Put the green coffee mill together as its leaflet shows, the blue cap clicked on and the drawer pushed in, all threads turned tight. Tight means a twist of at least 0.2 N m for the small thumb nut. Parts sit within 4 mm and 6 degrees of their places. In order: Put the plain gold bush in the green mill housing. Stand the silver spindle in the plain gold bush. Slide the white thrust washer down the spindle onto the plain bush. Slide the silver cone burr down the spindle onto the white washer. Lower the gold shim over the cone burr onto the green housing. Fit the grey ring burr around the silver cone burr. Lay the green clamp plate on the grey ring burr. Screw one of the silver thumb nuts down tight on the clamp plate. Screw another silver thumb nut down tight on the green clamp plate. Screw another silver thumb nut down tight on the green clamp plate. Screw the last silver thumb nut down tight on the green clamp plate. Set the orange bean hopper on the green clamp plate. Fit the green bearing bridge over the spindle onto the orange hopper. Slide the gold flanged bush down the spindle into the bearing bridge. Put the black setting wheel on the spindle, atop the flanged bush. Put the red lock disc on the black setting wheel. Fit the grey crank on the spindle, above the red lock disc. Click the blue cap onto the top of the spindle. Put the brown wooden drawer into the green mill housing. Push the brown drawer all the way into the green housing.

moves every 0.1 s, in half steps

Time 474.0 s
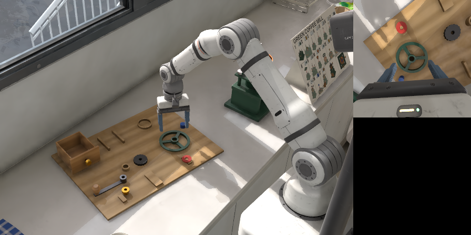C539 R496789588504599486402501479086e540667545

R480544487
R489526494
R496514498
R498506499
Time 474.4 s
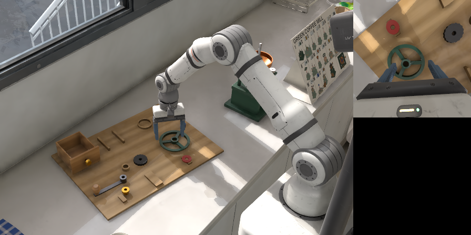C539 R493796586503599487402501480086e537672546

hold
hold
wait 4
R500506500
R500516500
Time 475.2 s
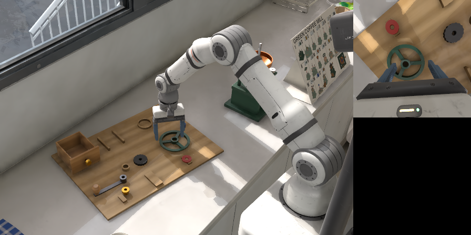C539 R493797586503599487402500480086e537672547

R499524502
R497528501
R497522501
R500516500
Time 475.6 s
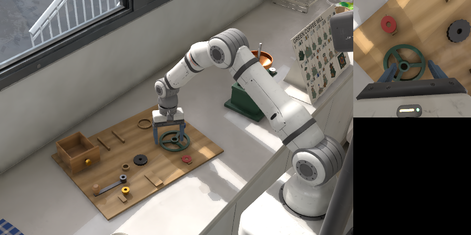C539 R493802586503599486402501480086e535676548

R500508500
R500504500
R500502500
R500500500500500500460
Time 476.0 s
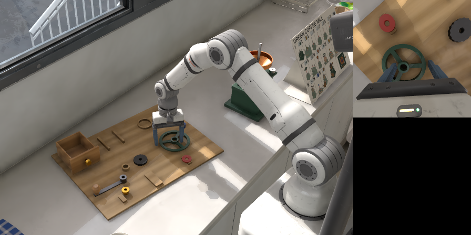C539 R493803586503599487402500480086e535677548

R503500499500500500460
R501500498500500500460
R500500500500500500460
R500500500500500500490
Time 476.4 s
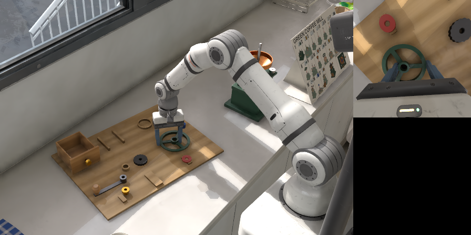C539 R493804586503599487402500480073e535677548

R500500500500500500490
R500500500500500500490
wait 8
R503490499
R503474499
R507448504
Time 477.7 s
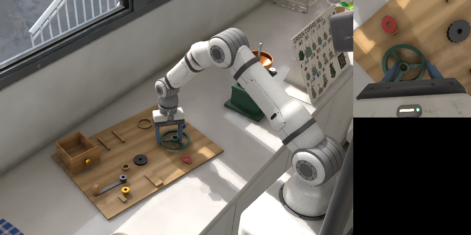C539 R493800586503599487402500480073e536675548

R513428509500496500500
R526424519500480500500
R542430527500462500500
R555430536498450499500
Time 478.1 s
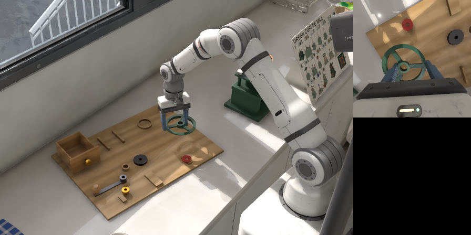C539 R500785591505599488408500462073e542666546

R566424542498446499500
R569422544500444500500
R569422546500444500500
R569422546501444498500
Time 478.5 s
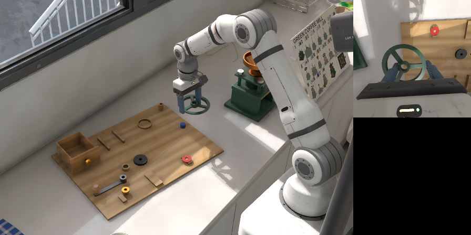C539 R514769600509599490430499428073e552657545

R569422546501444498500
R569422546498444499500
R569424546498446499500
R568424547501446498500
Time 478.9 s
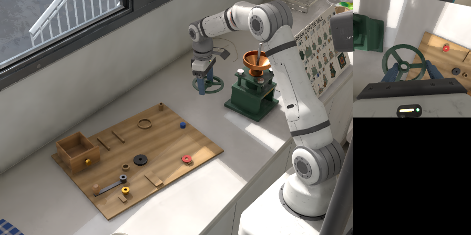C539 R529753610513599494464499407073e561650543

R569422546501444498500
R569422546500444500500
R568424547500444500500
R566426547500442500500
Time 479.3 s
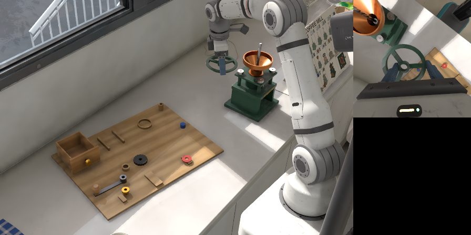C539 R543737620514599500504500400073e570645540

R566430547500442500500
R567444545501450498500
R569456546501460498500
R576468549500476500500
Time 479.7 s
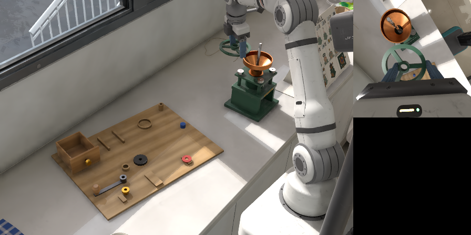C539 R557726629513599505537500407073e577643540

R585478557
R591494562
R591504560
R579516551
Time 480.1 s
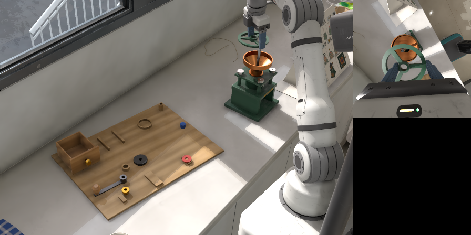C539 R576725642512599505539500408073e584647548

R562526540
R533544522
R511558508
R501566498
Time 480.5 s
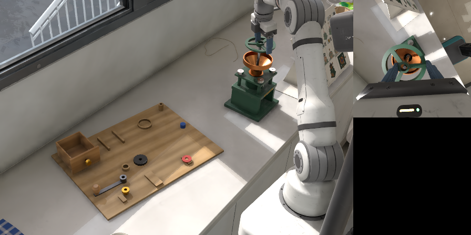C539 R582735646513599505539500408073e587652553

R500562496
R499548497
R499530497
R500514500
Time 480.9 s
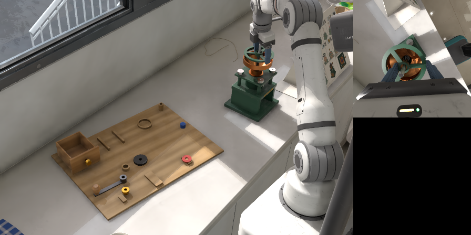C539 R582744645513599505538500408073e587654555

R500506500
hold
hold
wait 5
R499502497
